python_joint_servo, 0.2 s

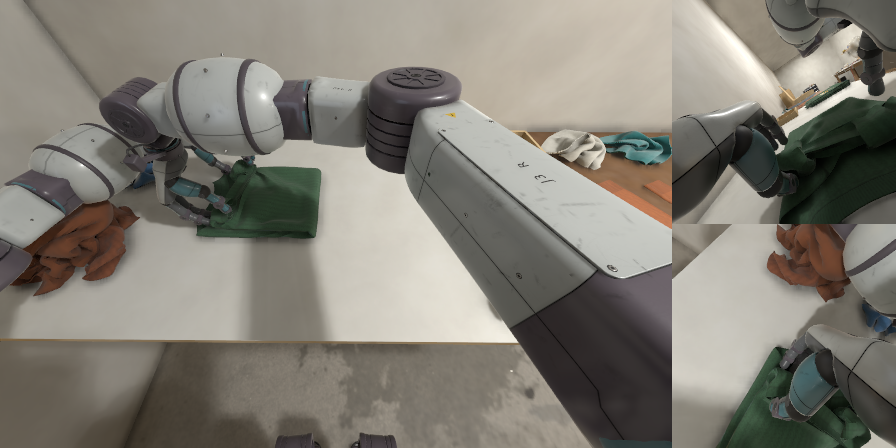R joints 119 -9 -93 75 86 -83 -4, 617 309 54, 0 -55 -83, 4 83 -55, 56, tips 21 20 153, 30 96 155, 6 96 154. L joints 92 49 -60 62 144 -79 -90, 809 292 52, 0 -60 -80, -3 80 -60, 55, tips 22 -20 153, 30 -96 154, 6 -96 155. Torso joints 354. Base. Head 0 52. Camera 235 0 496, 62 0 -79, 0 -100 0
right.servo_j([2.081, -0.156, -1.617, 1.311, 1.503, -1.455, -0.067])
right.gripper.move(0.056)
right.move_thumb(0.021, 0.020, 0.153)
right.move_index(0.030, 0.096, 0.155)
right.move_middle(0.006, 0.096, 0.154)
left.servo_j([1.614, 0.854, -1.054, 1.087, 2.517, -1.384, -1.563])
left.gripper.move(0.055)
left.move_thumb(0.022, -0.020, 0.153)
left.move_index(0.030, -0.096, 0.154)
left.move_middle(0.006, -0.096, 0.155)
torso.move(0.354)
base.move(0.000, 0.000, 0.000)
head.move(0.000, 0.908)

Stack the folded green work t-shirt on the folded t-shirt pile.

right.servo_j([2.082, -0.165, -1.615, 1.300, 1.504, -1.457, -0.069])
right.move_middle(0.006, 0.097, 0.155)
left.servo_j([1.616, 0.856, -1.051, 1.083, 2.516, -1.390, -1.563])
left.gripper.move(0.056)
left.move_thumb(0.021, -0.020, 0.153)
left.move_index(0.030, -0.097, 0.155)
left.move_middle(0.006, -0.097, 0.155)
